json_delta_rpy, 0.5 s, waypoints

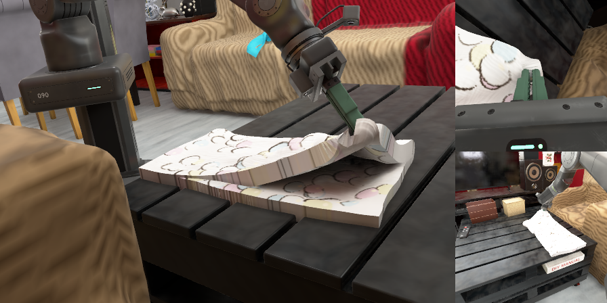R 721 533 596, 54 36 -76, 83 -13 54, 3. Camera 1322 308 804, -94 5 -34, 10 99 -13

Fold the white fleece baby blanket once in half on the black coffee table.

{"arm": {"position": {"x": 22.9, "y": -5.9, "z": -18.2}, "rotation": {"roll": 1.1, "pitch": -2.7, "yaw": 2.5}, "grip": 0.05}}
